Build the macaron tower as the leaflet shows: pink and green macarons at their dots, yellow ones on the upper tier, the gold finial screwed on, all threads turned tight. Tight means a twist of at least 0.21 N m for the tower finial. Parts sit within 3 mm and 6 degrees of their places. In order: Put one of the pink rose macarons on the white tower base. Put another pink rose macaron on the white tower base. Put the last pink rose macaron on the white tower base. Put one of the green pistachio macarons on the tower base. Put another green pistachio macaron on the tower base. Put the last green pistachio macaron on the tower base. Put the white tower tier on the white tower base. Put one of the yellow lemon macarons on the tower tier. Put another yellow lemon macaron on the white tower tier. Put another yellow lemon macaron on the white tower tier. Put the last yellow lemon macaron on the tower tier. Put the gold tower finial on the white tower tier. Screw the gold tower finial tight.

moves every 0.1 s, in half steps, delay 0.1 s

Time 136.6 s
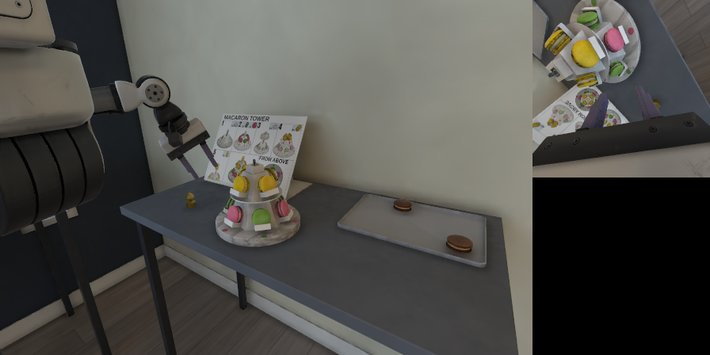C519 R458553423534590528419543460048e364511357

R484510517483462495500
R484508517483464495500
R483508517485462495500
R484508517485462495500
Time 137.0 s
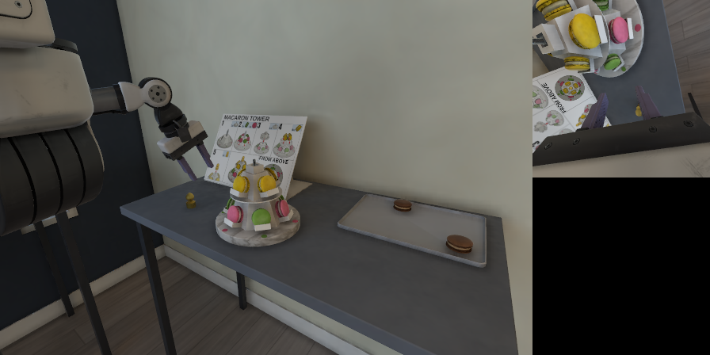C519 R455555427530592525435539435048e365510359

R484508519484462497500
R484508519484462497500
R484508517484462497500
R483508517486460497500
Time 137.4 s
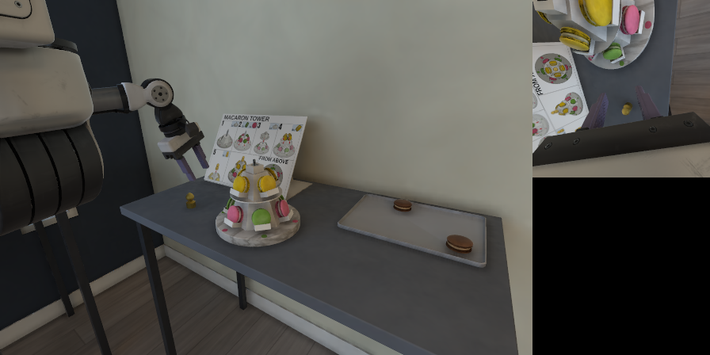C519 R452557430527594522455532417048e366508361

R484508519486460497500
R484508519486462497500
R484508517486462497500
R484506517488460498500
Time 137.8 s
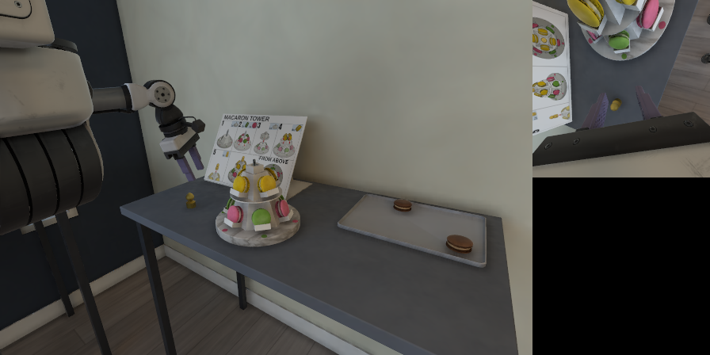C519 R449559434523595519481524405048e368507363

R484506519488460498500
R484506519488460500500
R484508519488460500500
R484508519488460500500
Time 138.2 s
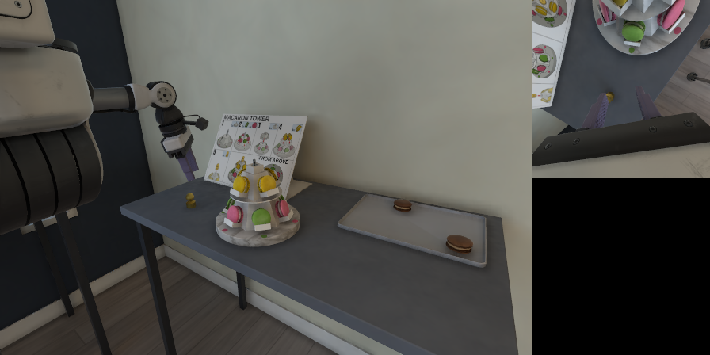C519 R445560438519597516508515401048e370505365

R484508519490460500500
R486506520490460500500
R486506520490460500500
R486506520490460500500
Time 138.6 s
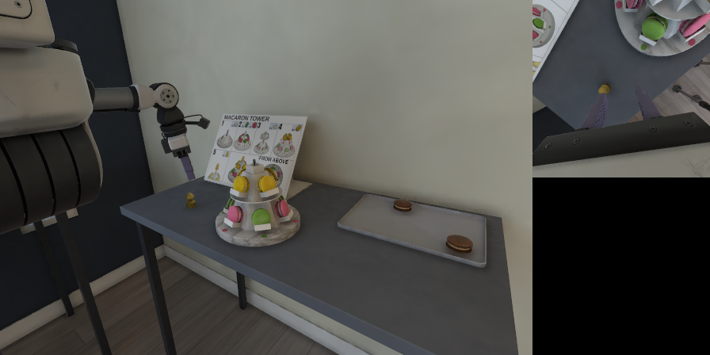C519 R442561442515598513535507407048e372504368

R486508520492460500500
R486508520491460502500
R486508520491460502500
R488508520491460502500
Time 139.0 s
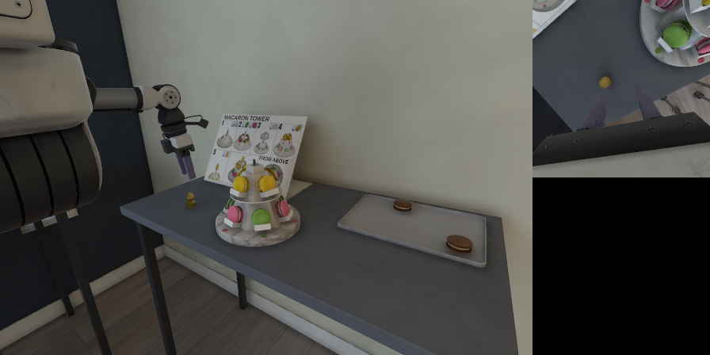C519 R439563446512599510560501420048e375503371

R488510520493458503500
R488510520493458503500
R490510519493460503500
R490512519493460503500
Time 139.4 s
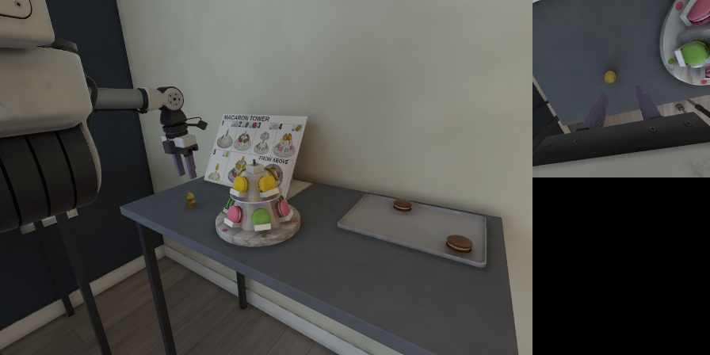C519 R437565450508599507580498440048e378502374

R493516517493460503500
R491518517495458505500
R493520517495460505500
R493526515495460505500
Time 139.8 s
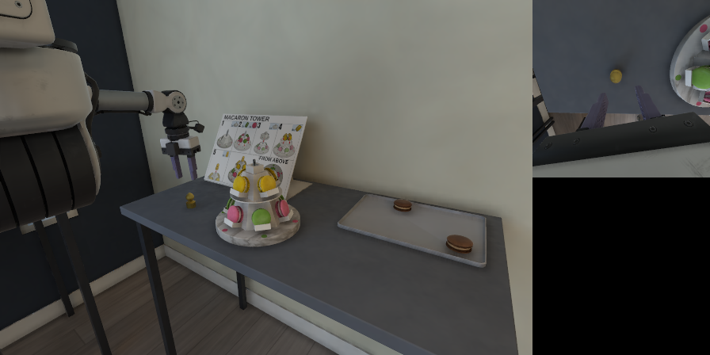C519 R435568453504600503594497465048e381502378

R495536513495460505500
R496542511497468504500
R499542508500482502500
R500534502500492502500
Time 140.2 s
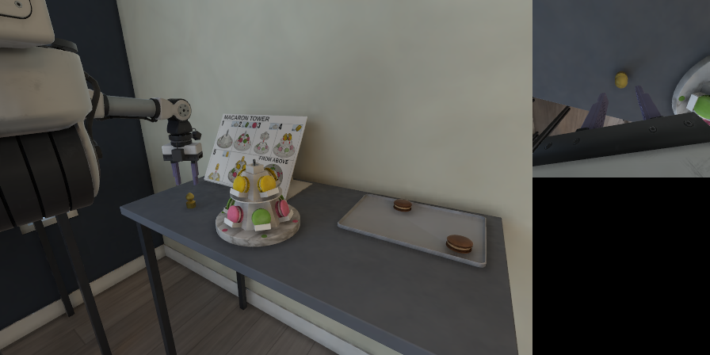C519 R434574456500600500600500491048e385504382

R500524500
R500512500
hold
hold
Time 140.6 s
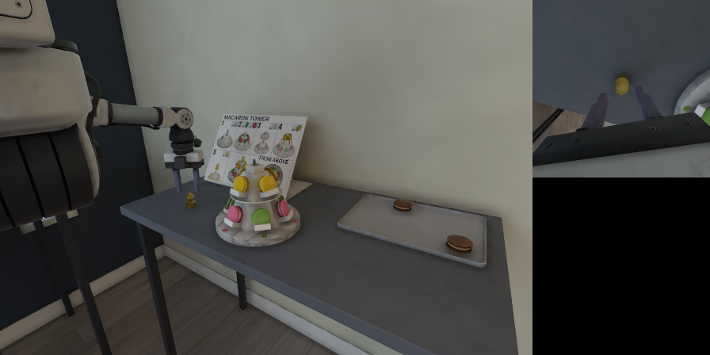C519 R434580456500600500600500495048e386506382

R500508500
R502518502
R502534502
R502542502
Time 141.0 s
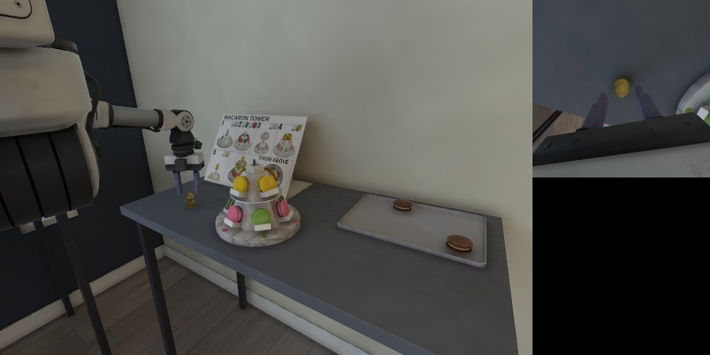C519 R434582457500600500600500495048e386507383

R502544500
R502540500
R500532500
R500524500
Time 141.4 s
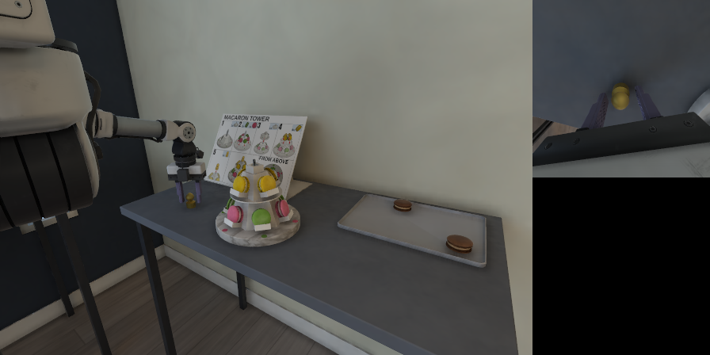C519 R435591457500600500600500495048e387511384

R500516500
R500510500
hold
R500502500
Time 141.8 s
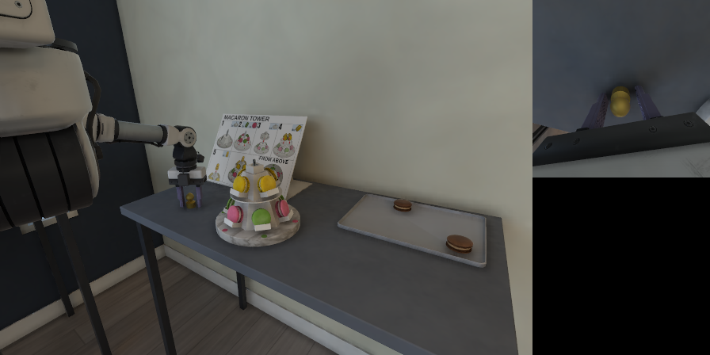C519 R435594457500600500600500495048e387513384

R500502500500500500460
R500500500500500500460
R500500500500502500460
hold
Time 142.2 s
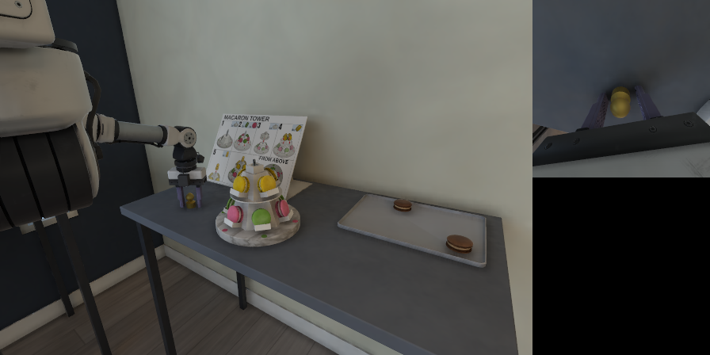C519 R435594457500600500600500495048e387513384

R500500500500500500460
R500500500500498500468
hold
hold
